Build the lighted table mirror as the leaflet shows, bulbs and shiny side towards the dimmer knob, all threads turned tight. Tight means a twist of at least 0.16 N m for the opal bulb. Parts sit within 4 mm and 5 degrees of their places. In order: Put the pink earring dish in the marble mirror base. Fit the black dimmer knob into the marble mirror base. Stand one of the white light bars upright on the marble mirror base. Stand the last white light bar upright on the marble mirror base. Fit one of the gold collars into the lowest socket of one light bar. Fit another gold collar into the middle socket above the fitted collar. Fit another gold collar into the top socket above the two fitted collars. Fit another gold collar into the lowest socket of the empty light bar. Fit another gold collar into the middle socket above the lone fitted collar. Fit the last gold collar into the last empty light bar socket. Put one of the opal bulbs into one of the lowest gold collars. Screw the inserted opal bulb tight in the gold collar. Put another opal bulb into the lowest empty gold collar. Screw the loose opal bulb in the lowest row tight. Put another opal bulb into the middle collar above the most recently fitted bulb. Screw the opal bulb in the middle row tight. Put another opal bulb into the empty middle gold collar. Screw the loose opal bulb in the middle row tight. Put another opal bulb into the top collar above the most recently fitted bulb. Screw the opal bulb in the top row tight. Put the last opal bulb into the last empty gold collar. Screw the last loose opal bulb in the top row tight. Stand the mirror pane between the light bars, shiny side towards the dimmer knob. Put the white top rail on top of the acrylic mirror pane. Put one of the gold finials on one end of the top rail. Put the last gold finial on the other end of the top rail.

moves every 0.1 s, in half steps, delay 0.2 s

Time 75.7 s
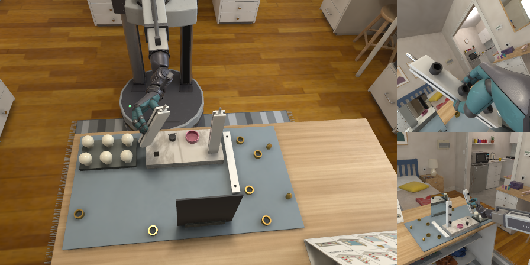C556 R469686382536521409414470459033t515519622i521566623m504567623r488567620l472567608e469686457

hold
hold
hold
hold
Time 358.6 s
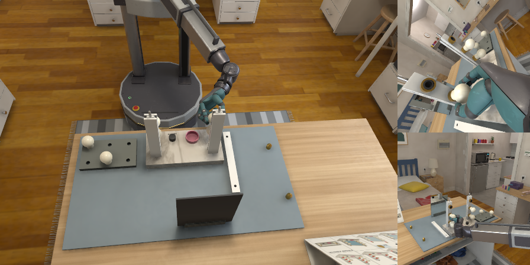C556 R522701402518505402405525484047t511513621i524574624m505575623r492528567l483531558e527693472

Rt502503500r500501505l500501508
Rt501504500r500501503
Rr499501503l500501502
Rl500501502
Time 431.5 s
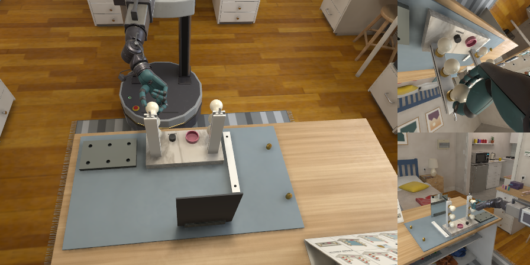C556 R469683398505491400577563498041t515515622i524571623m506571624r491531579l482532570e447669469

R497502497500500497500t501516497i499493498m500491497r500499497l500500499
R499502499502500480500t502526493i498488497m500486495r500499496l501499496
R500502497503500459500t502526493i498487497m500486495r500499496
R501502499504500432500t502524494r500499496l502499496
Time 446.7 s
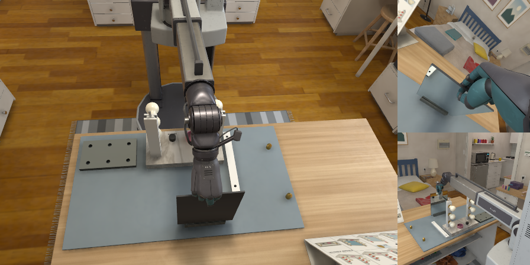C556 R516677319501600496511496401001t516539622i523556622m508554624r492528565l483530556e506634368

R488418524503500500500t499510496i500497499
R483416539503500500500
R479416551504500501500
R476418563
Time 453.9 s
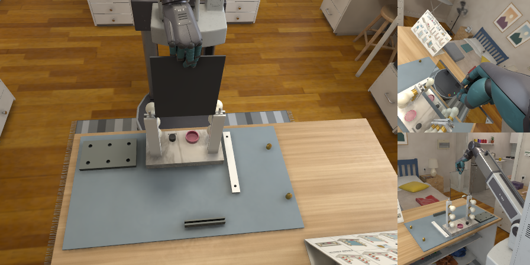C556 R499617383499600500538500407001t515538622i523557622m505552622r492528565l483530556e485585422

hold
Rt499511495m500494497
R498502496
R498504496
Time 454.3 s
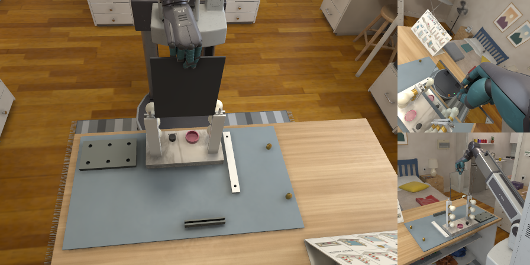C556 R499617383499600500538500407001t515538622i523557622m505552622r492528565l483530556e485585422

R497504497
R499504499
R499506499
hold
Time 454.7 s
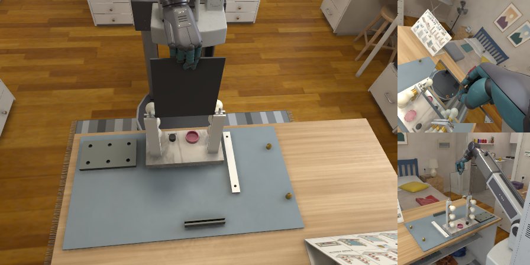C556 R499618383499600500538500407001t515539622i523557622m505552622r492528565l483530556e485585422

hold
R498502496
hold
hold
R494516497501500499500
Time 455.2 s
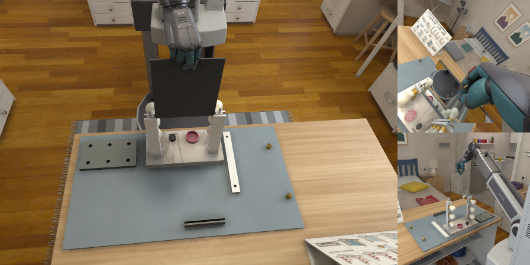C556 R499619383499600500538500407001t515539622i523557622m505552623r492528565l483530556e485586422

R491532497
R490548496501500496500
R491560497
R493578499500502497500
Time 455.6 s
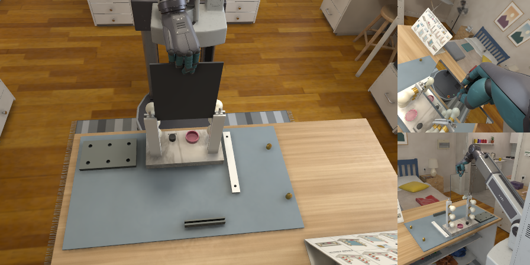C556 R498625383501600500538500407001t515539622i523557622m505552622r492528565l483530556e483592422

R497592497
R499600499
R499600499
R499598499
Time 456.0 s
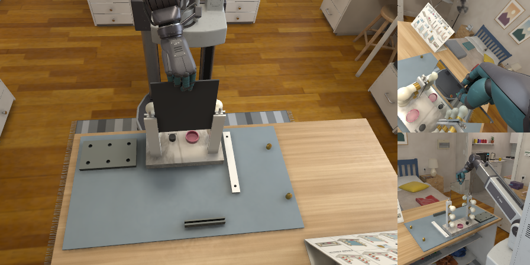C556 R497644383502600500537500407001t515539622i523557622m505552623r492528565l483530556e483608424

R497594497
R497574497
R499552499
R499526499
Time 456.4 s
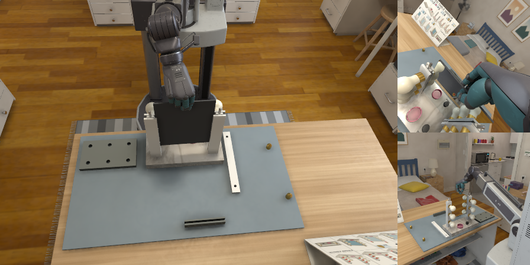C556 R497663383502600500537500407001t515539622i523557622m505552623r492528565l483530556e482625425

R499508499t498510496i499496499
hold
hold
hold
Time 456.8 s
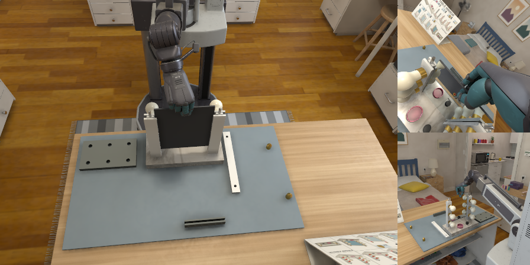C556 R497666383502600500537500407001t514539622i523557622m505552623r492528565l483530556e483627426

hold
R500518497
R500534497
R498538496
R497534497
R499530499
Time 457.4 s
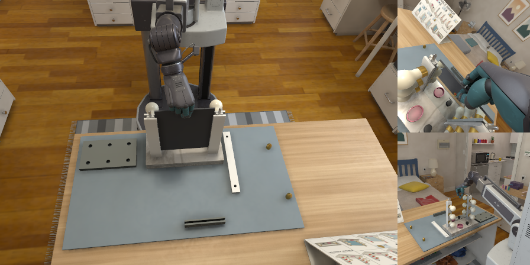C556 R497671383502600500537500407001t514539622i523557622m505552623r492528565l483530556e483632426

R499522499
R499514499
hold
hold
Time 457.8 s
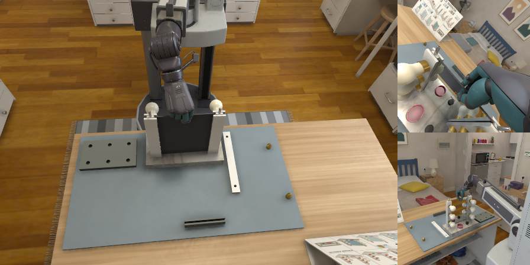C556 R497676383502600500537500407001t514539622i523557622m505552623r492528565l483530556e483636427

Rt498508497i500497499m500496498
Rt499503499i500499500m500499499r500500499
Rt500499500i500501500m500501500r500499500
Rr499500500
Rt500499500i500501500r500500499
Rt500499500m500501500r500500499
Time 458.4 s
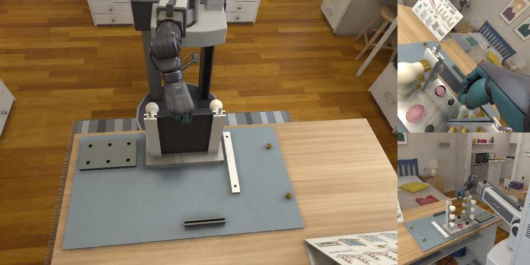C556 R497677383502600500537500407004t515537622i523559622m505554623r492528565l483530556e483636426

Rt500497500i500503500m500503500
Rt500494500i500506501m500508500r500500503l500500502
Rt500495500m500509500l500500508
Rt500497500i501503500m501506500r500502507l500500507
R500500497t501500500i501500500r500502506l499502510
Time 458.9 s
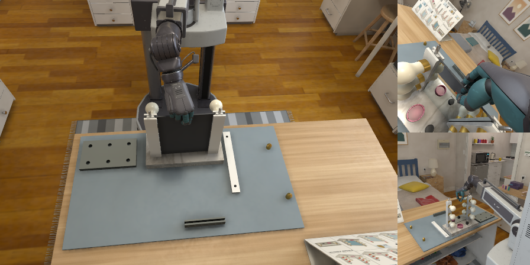C556 R497677383502600500537500407015t515532622i523564623m505561623r492528568l483530559e483636426

R500482497t500497500i501503500m501504500
R498464496501502499500t500494500i500507500m500507500r499501503
R503452491506508497500t500491500i500510500m500510500r499501503l500501503
R508452486508516494500t500489500i500511500m500510500r499501503
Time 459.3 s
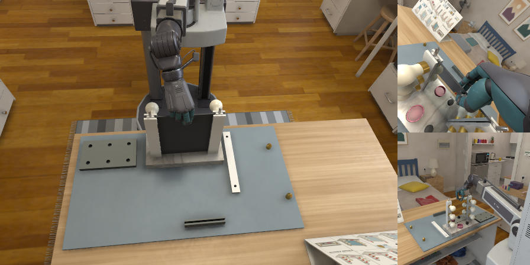C556 R497672383502600501536500407023t515529622i524567623m506566623r492530575l482532568e483632426

R511470483508518494500t500489500i500511500m500511500r500501502
R509488484508516494500t500489500i500510500m500510500l501500501
R504498490506510497500i500506500l501500501
Ri500502500
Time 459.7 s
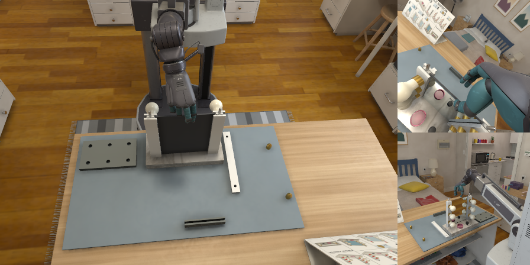C556 R499665381507600506525504403049t515516622i524581623m506580623r491531578l482532570e485625422

hold
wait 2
Rt500497500i500504499m500502500r500500502
Rt500490501i499511499m499508501r499504516l500501507
Rt500483501i498517497m498515501r496523536l497512524
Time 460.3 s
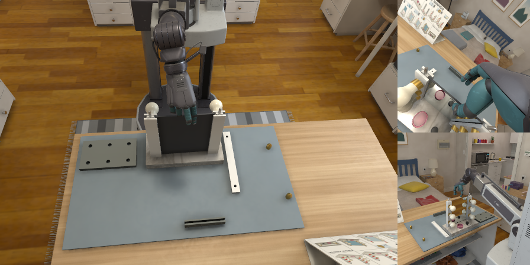C556 R499665380507600507524505403056t515512622i524583623m506583623r491531578l482532570e486625421

Rt500482500i498516497m498518500r495555540l491541534
Rt500487499m499514499r496566524l490561522
Rm499508499r500547506l492555504
Rr501525497l498528495
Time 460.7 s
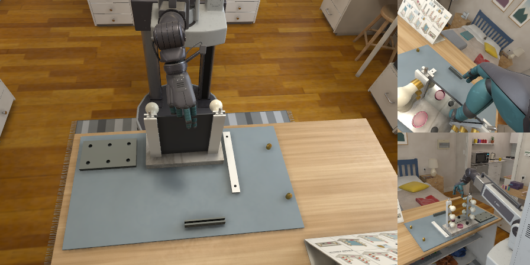C556 R499665380507600507524505403091t515494623i522601620m505600624r487568620l476556602e486625421

Rl501510496
R500502494501502499500t501502500i500498501m500498500r500501499l501501500
R505500486506512494500t501506500i499495502m500494500r500494499l500497502
R512498476511524491500t500509500i499492502m500491500r500491500l500494503
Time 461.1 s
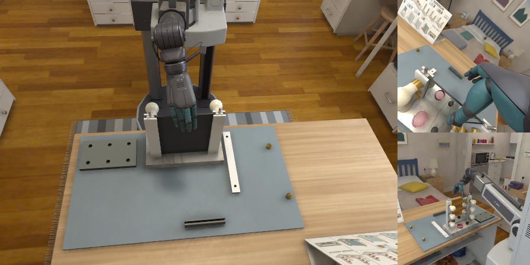C556 R499665380507600507524505403093t514490622i522603619m504605623r487605620l472598600e486625421

R520500461517540488500t500510500i500491503m500490500r500490500l500492503
R528506450521554487500t500511500i500490502m500489500r500490500l500491503
R537520441524566487500t500511500i500492502m500489500r500489500l500493503
R545536438524576489500t500510500i500492501m500495500r500496500
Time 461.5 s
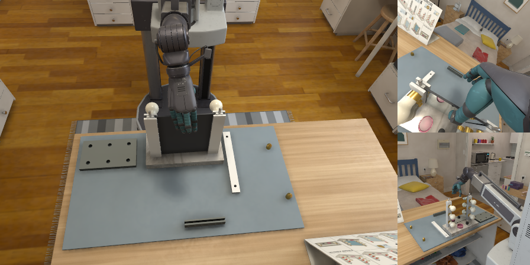C556 R503664375517598514501514401079t515500622i521594622m504594623r487594620l472591604e491623412

R554558446521580495500i500494500m500495500r500496500l500501500
R560576460518578504500t500499500m500496500r500497500l500499500
R563592480516570512500t500499500
R565600495513562521500t500501500
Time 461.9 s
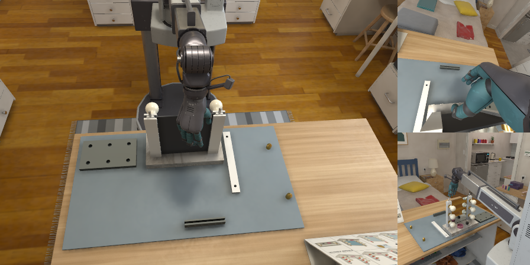C556 R515673363531594516450531419059t515511622i521584623m504586623r487586620l472586605e509630397

R564602503509556525500t500503499i500498500m500498499
R564600503503554525500i500500501m500500499l501498501
R565600504498554528500t500501500m500501500
R565598504495552531500i500501500l501499500
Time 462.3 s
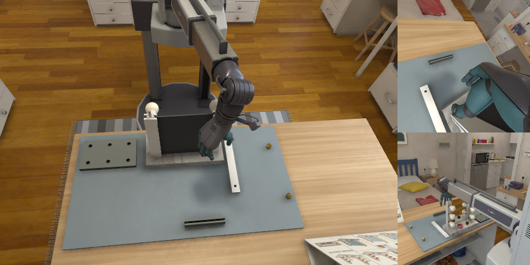C556 R528694362523597511415525454056t515512622i521582623m504582623r487584620l472585605e534648391

R555590503492544528500l500501500
R541580500492532523500i500502499
R523566499495518511500
R508552500m500499500
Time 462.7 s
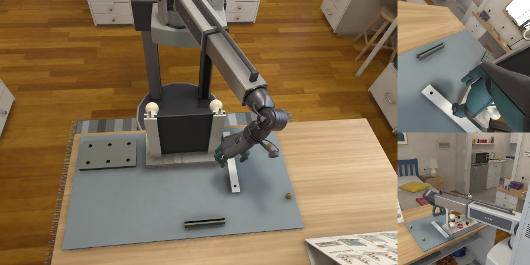C556 R541714363504600501401504486057t515512622i521584623m504584623r487584620l473584606e556669387

R500538500500502500500l500501500
R499528499
R500516497
hold
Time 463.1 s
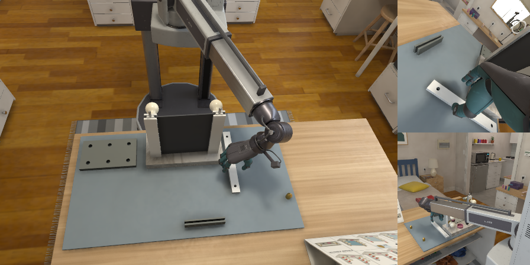C556 R543724363500600500400500492057t515512622i521585623m504583623r487584620l473584606e559677387

hold
R497506497
R497526497t500504500m500496500r500497500l500497501
R497546497t500505500i500499500m500495500r500496500l500496501
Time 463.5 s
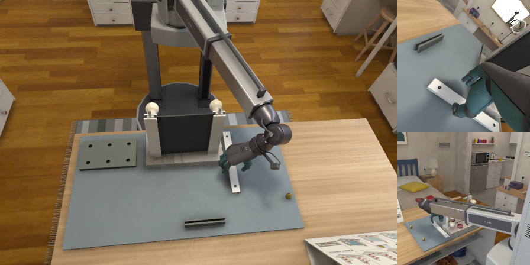C556 R543726363500600500400500492057t515512622i521585623m504583623r487584620l472585606e559677387

R499554499500498500500m500495500r500496500l500495501
R499548499m500495500r500495500l500495501
R499530499i500499500m500495500r500495500
Ri500498500m500495500r500494500
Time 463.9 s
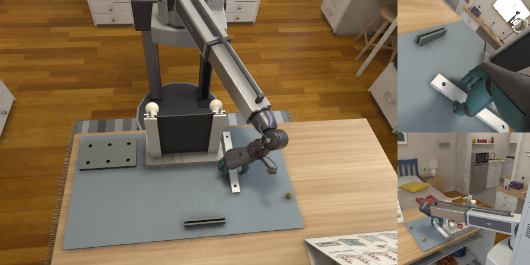C556 R543735363500600500400500491049t515517622i521584623m504577623r487579620l472579607e559686387

Rt500501500m500495500r500494500l500496501
Rt500502500m500495500r500494500l500495501
Rt500503500i500499500m500495500r500494500
Rt500505500m500495500r500494500l500496500
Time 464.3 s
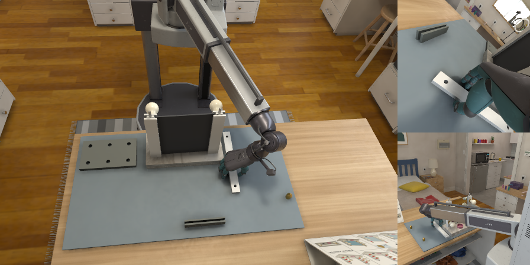C556 R543736363500600500400500491044t515517622i521582623m504571623r487571620l472575608e559687387

Rm500495500r500494500
Rt500506500i500499500m500495500r500494500l500497500
Rt500506500m500495500r500494500l500495500
Rt500506500m500495500r500494500l500494500
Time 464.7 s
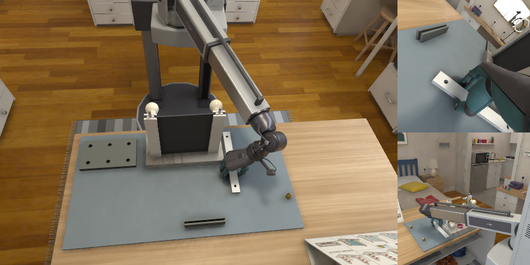C556 R543736363500600500400500491038t515520622i521581623m504565623r487564620l472570608e559687387

Rt500506499i500502500m500499500r500506499l500502500
Rt501516495i500497500m500497498
Rt502525492i500492500m500495497
Rt502525491i500490499m500492496
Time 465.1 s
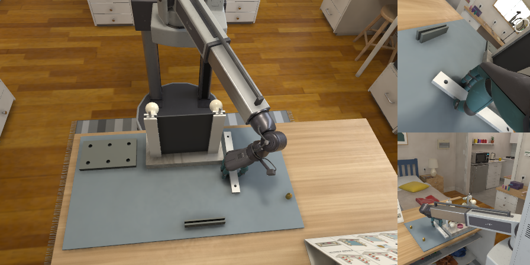C556 R543736363500600500400500491035t516523622i521581623m504564623r487567620l472569608e559687387

Rt501521493i500492499m501487495r500497499
Rt501520494i500492499m501480494r500497500l500496500
Rt500519494m501479493
Rt500520494m501481494r501497499
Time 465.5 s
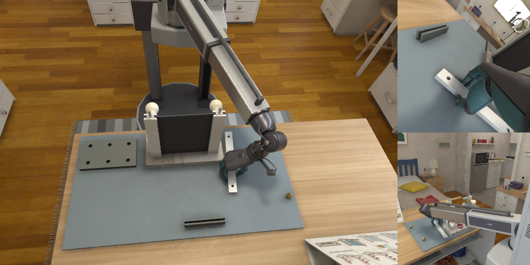C556 R543736363500600500400500491025t517529621i521571623m504567624r487568619l472570608e559687387

hold
Rt500522492i500498499r500497499
Rt499522492m502481493r500499500
hold
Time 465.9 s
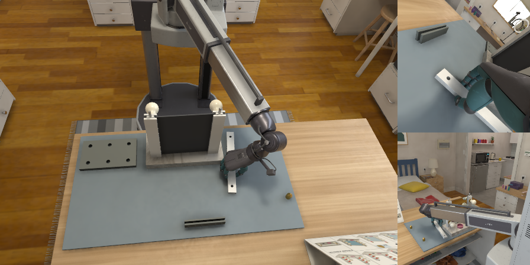C556 R543736363500600500400500491025t517529622i521570623m503566625r488566619l472567608e559687387

hold
R500488497
R500470497t497521493i500497500m500482493r500498500
R499464499m500479491
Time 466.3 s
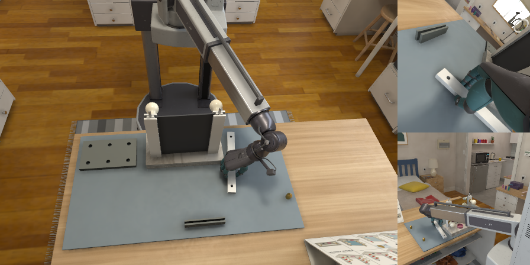C556 R543735363500600500400500491025t517529622i521570622m504567625r488566619l472567608e559685387

R499468499
R499480499
Ri500495499m503478490r500499500
hold
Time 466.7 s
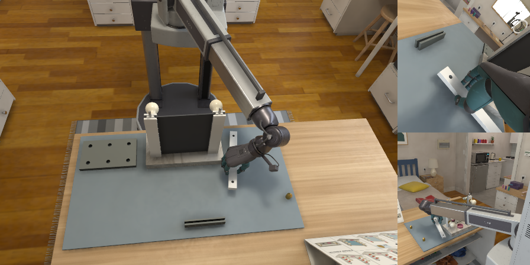C556 R543728363500600499400500491025t517529622i521571623m502566625r488565619l472567608e559679387

hold
R511504486t496521492i500497500r500498500
R525506474
R533510465
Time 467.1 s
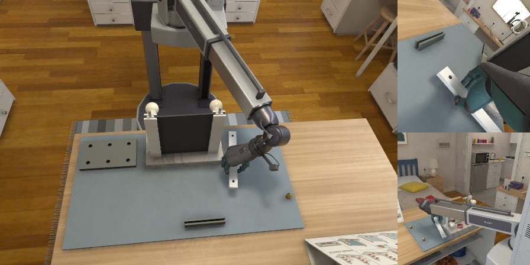C556 R544728362500600499400500491025t517529622i521570622m503566625r488565619l472567608e559679386

R534514464
R530522471
R522530480
R511534488
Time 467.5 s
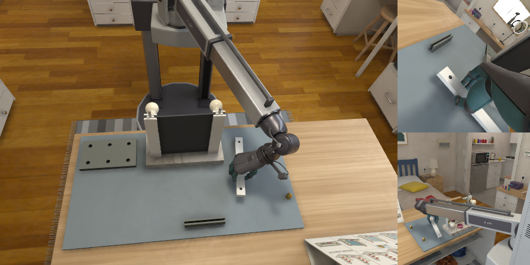C556 R551731355500600500400500491025t517528622i521570623m503566625r488565619l472567608e566682379

R503530494t495521492r500498499
R499520499
hold
hold
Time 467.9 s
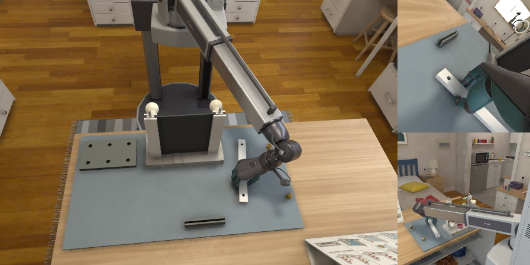C556 R553736354500600500400500491025t516528622i521570623m503565625r487565619l472567608e568687378

Rt497511497i500499500m501489496r500499500
Rt500501500i500501500m500501500r500500501
Rt500499500r500501500l500501500
Ri500501500m500501500
Rt499500499i500502500m500501500r500502500l500502500
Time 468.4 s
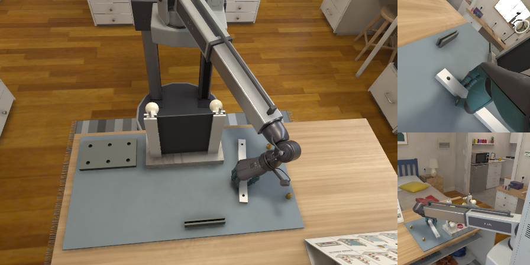C556 R553736354500600500400500491027t517526623i521570623m503566625r487565620l472567608e568687378

Rm500502500r500502500l500502500
Rt499497499i500505500m500507500r500506500l500506500
Rt499493499i500509500m500513499r500510500l501508499
Rt498490499i500512500m501518498r500512500l500511499
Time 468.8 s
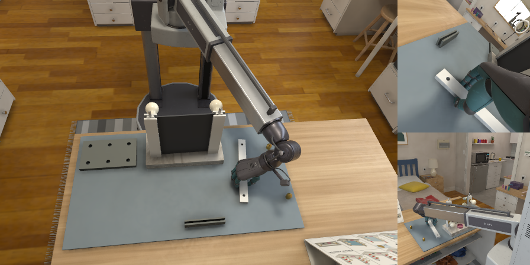C556 R553736354500600500400500491030t517524622i521572623m503566624r487567619l472569608e568687378

Rt499491500i500510500m501517497r500510500l500510498
Rt499495500m500505499
Ri500501500m500498500
R499500513500504500500i500499500m500495501
